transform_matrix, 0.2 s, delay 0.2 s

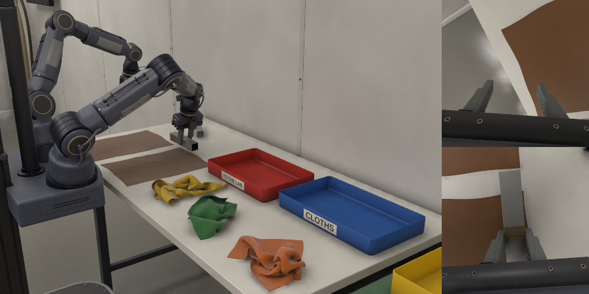R 562 9 858, 0 30 -95, 100 1 0, 30. L 491 366 952, -7 19 -98, -47 -87 -14, 70. Base. Camera -380 -1702 1504, 51 79 -33, 84 -55 -2
right matrix: -0.011 1.000 0.000 0.562 0.953 0.010 0.302 0.009 0.302 0.003 -0.953 0.858; gripper: 0.030
left matrix: 0.879 -0.471 -0.066 0.491 -0.453 -0.871 0.189 0.366 -0.147 -0.136 -0.980 0.952; gripper: 0.070
base: 0.000 0.000 0.000

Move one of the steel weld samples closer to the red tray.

right matrix: -0.008 1.000 -0.009 0.512 0.954 0.010 0.300 -0.025 0.300 -0.006 -0.954 0.860; gripper: 0.000
left matrix: 0.710 -0.702 -0.055 0.527 -0.656 -0.687 0.313 0.342 -0.257 -0.186 -0.948 0.942
